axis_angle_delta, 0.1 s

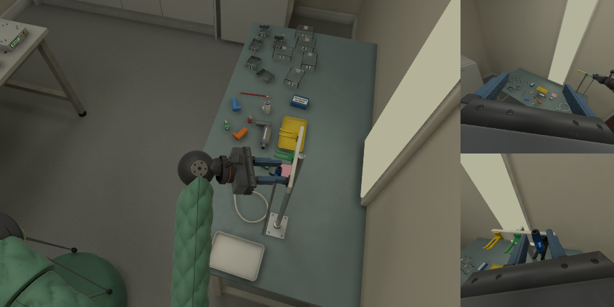R 507 -823 557, 46 -85 -24, -88 -48 0, 37. L 701 -5 815, 57 -81 -16, -82 -56 -10, 110. Camera 89 -864 1279, 49 20 -85, 38 -92 0

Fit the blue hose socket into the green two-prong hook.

right position: 0.0 0.0 0.0; gripper: 0.4
left position: 0.0 0.0 0.0; rotation: -0.73 -0.69 -0.04 0.1
